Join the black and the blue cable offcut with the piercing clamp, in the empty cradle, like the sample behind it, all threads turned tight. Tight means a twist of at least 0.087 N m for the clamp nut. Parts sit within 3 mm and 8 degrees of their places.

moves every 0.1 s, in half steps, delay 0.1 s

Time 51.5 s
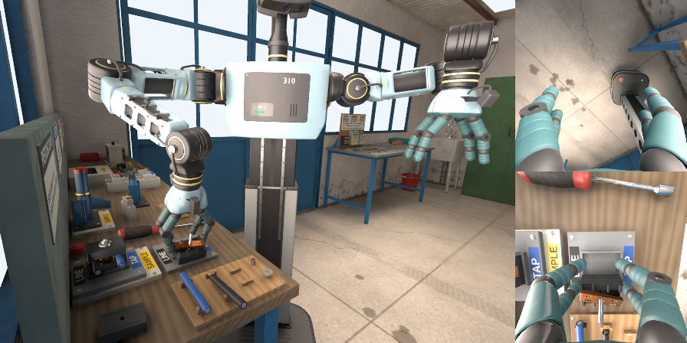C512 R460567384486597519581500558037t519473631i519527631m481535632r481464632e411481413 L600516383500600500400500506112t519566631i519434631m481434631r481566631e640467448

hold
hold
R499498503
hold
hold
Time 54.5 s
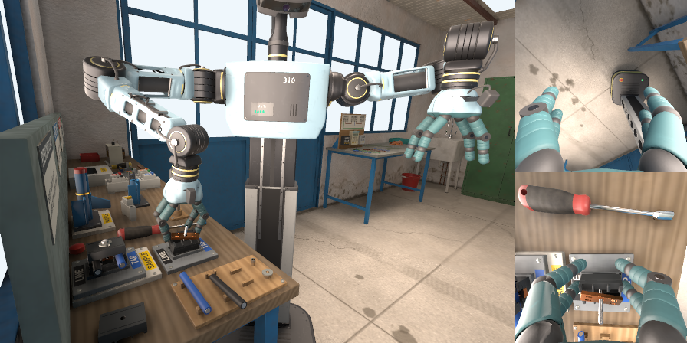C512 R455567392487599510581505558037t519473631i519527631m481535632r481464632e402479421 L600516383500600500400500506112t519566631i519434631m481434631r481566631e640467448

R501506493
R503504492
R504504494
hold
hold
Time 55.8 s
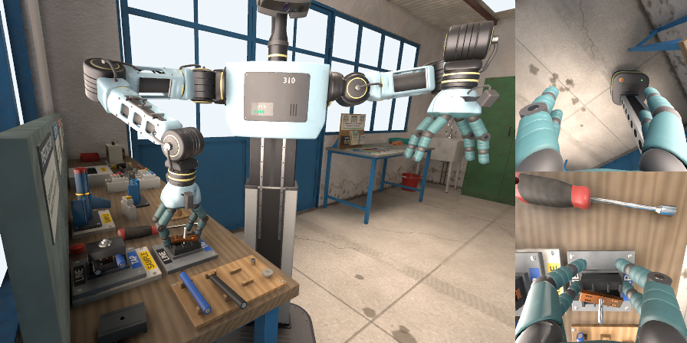C512 R455568391490599512581501558037t519473631i519527631m481535632r481464632e403480421 L600516383500600500400500506112t519566631i519434631m481434631r481566631e640467448

R497508503
R498508505
R498508505
R498506505
R497506503
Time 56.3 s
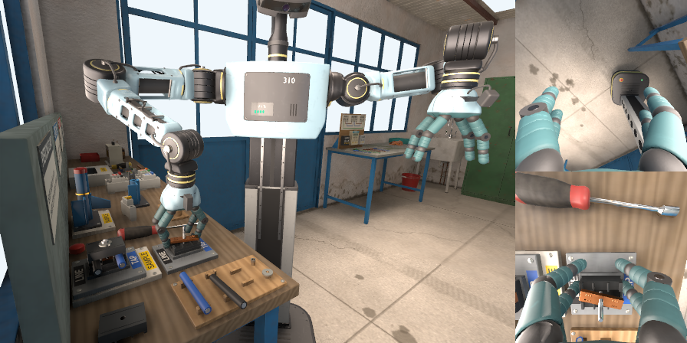C512 R455570391490599512581501558037t519473631i519527631m481535632r481464632e402481421 L600516383500600500400500506112t519566631i519434631m481434631r481566631e640467448

hold
hold
hold
Rt500485500i500515500m500466489r500534489
Rt500473500i500527500m500478496r500523496
Ri500525500m500482498r500519498
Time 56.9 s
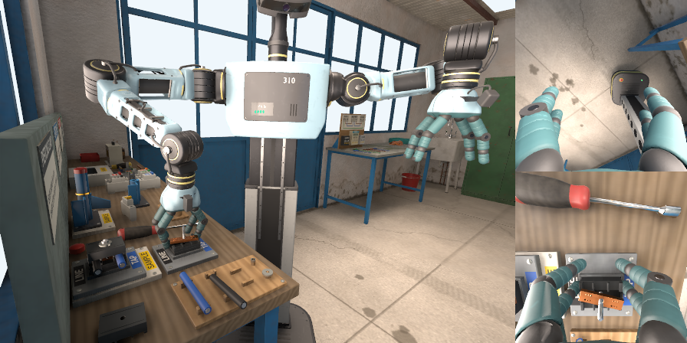C512 R455570391490599512581501558043t519470631i519529631m481535632r481464632e402481422 L600516383500600500400500506112t519566631i519434631m481434631r481566631e640467448

Rm500485499r500516499
Rm500488499r500513499
Rm500491500r500510500
Rm500495501r500507500
Rm500498501r500503500
Rm500501500r500500501
Rm500504500r500497500
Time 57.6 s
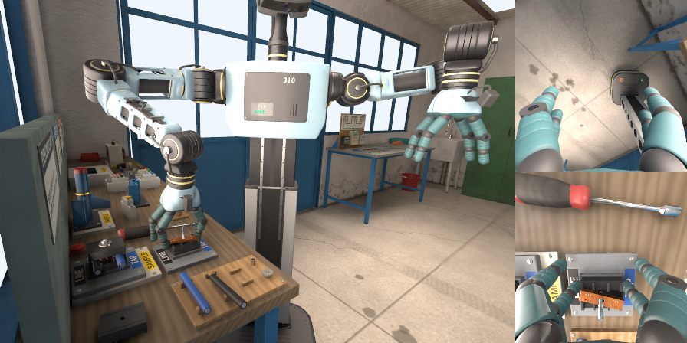C512 R454570391490599511581501558091t519446631i519554631m481538633r481463633e402481421 L600516383500600500400500506112t519566631i519434631m481434631r481566631e640467448

Rm500507500r500494500
Rm500509499r500491499
Rm500511499r500488498
Rm500510498r500489498
hold
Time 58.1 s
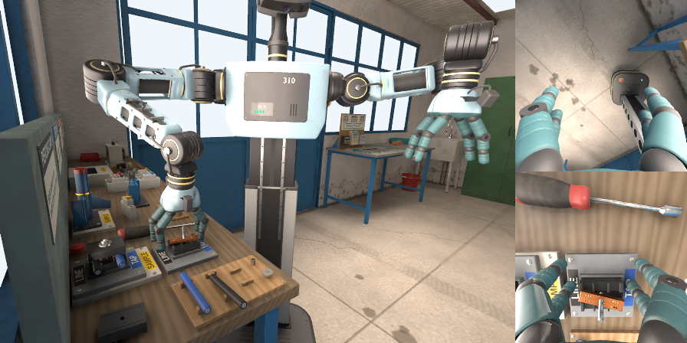C512 R454571391490599512581502558091t519446631i519554631m481548632r481452632e402481421 L600516383500600500400500506112t519566631i519434631m481434631r481566631e640467448

Rm500504499r500495499
hold
hold
R506496493494506496500t500506500i500495500m500496500r500505500
R512492482485512491500
R517488473477520486500m500495500r500505500
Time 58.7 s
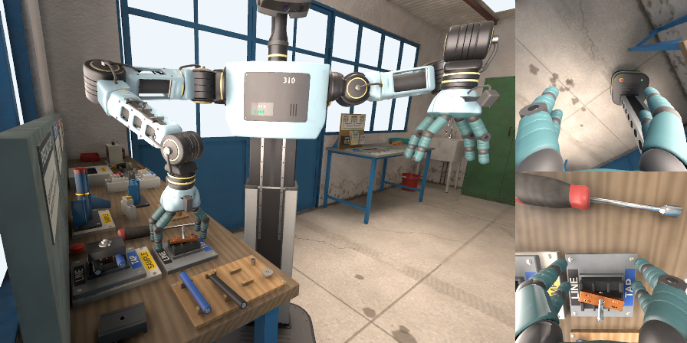C512 R455571391490599511582502558090t519447631i519553631m481553631r481447631e402481421 L600516383500600500400500506112t519566631i519434631m481434631r481566631e640467448

R518486470470526482500t500503500i500496500m500496500r500505500
R519484468468530481500t500501500i500498500m500498500r500501500
R520484467467530480500t500499500i500499500
R518486470470524482500t500499500
R516490476477518486500
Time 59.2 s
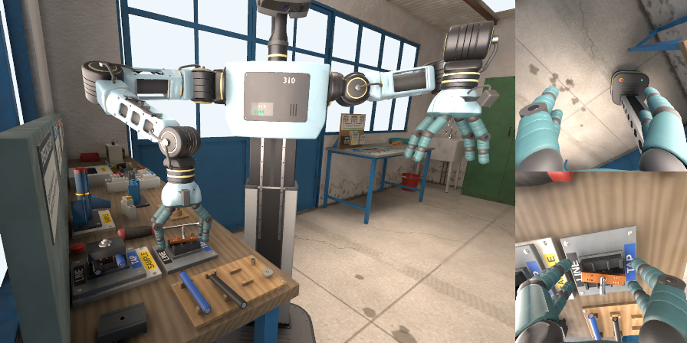C512 R459568385501600494590502543079t519453631i519548631m481548631r481452631e399481426 L600516383500600500400500506112t519566631i519434631m481434631r481566631e640467448

R511494484
R505500491494506496500
hold
hold
hold
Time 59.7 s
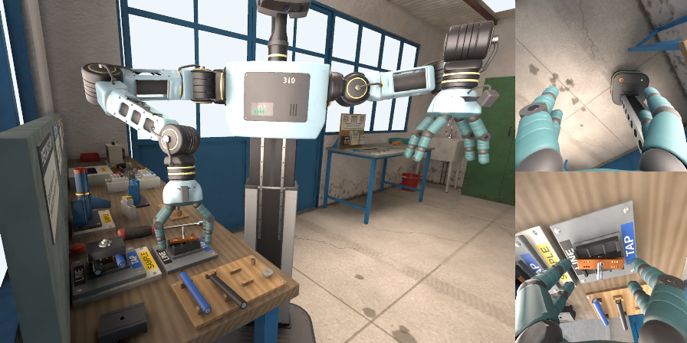C512 R461567381506599484594500535080t519452631i519548631m481548631r481452631e398482427 L600516383500600500400500506112t519566631i519434631m481434631r481566631e640467448

hold
R501500502498502501500t500502500i500497500m500497500r500503500
R501502502t500507500i500490500m500490500r500510500
R501502502500502500500t500503500i500497500m500497500r500504500
R501502502500502500500t500508500i500489500m500489500r500512500
Rt500499500i500502500m500502500r500498500
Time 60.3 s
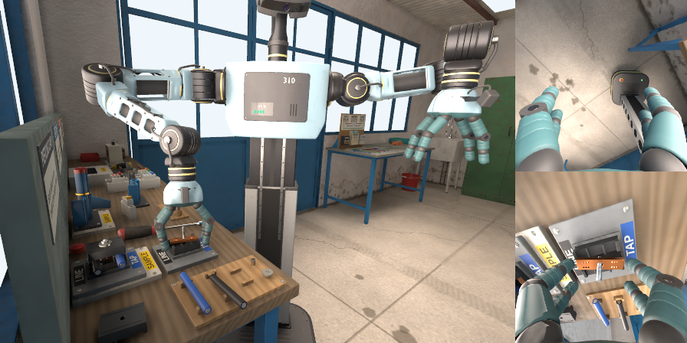C512 R461568381506598484594500534070t519456631i519542631m481542631r481458631e398482427 L600516383500600500400500506112t519566631i519434631m481434631r481566631e640467448

Rt500499500
R498498501t500497500
hold
Rt500506500i500494500m500494500r500506500
Rt500512500i500489500m500489500r500512500
